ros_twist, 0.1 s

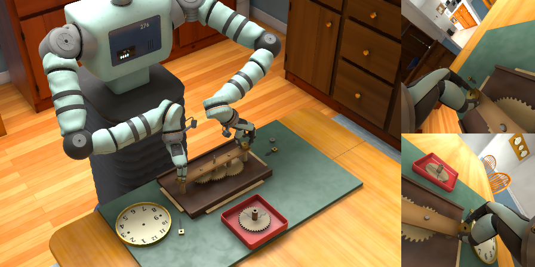R 415 -60 103, 0 0 -100, 92 -40 0, 11, tips 13 23 104, 13 55 105, 5 38 52. L 415 196 101, -1 0 -100, -24 -97 0, 12, tips 13 -22 104, 13 -55 105, 6 -38 53. Base. Camera 1453 -682 1264, -64 43 -63, 58 81 -3

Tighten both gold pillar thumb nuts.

right_twist: {linear: {x: 0.004, y: 0.004, z: 0.009}, angular: {x: -0.04, y: -0.05, z: 0.86}}
right_gripper: {position: 0.011}
right_thumb: {thumb_x: 0.003, thumb_y: -0.021, thumb_z: 0.001}
right_index: {index_x: 0.000, index_y: 0.022, index_z: 0.001}
right_middle: {middle_x: 0.000, middle_y: 0.000, middle_z: 0.000}
left_twist: {linear: {x: -0.010, y: -0.003, z: 0.000}, angular: {x: 0.05, y: 0.01, z: 0.98}}
left_gripper: {position: 0.012}
left_thumb: {thumb_x: -0.001, thumb_y: 0.023, thumb_z: 0.001}
left_index: {index_x: 0.000, index_y: -0.020, index_z: 0.001}
left_middle: {middle_x: 0.000, middle_y: 0.000, middle_z: 0.000}
cmd_vel: {linear: {x: 0.000, y: 0.000}, angular: {z: 0.00}}
